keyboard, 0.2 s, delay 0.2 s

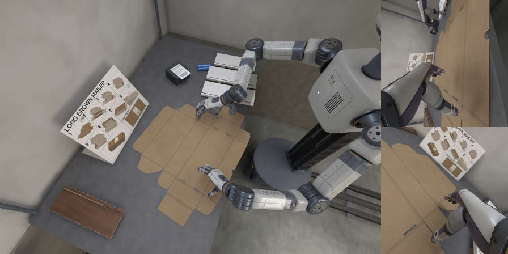R 91 928 620, -16 99 -4, -98 -16 12, 96, tips 15 -12 123, 21 106 124, 4 107 125, -13 107 122, -28 104 102. L 71 927 246, -58 82 -2, 20 12 -97, 96, tips 15 13 123, 21 -104 125, 4 -106 125, -13 -107 122, -28 -104 102. Base. Camera 982, 0 86 50, 100 0 0

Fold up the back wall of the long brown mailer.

R> a32 f13 w9 i1 q3 j2 L> a17 f13 s29 i1 e1 j2
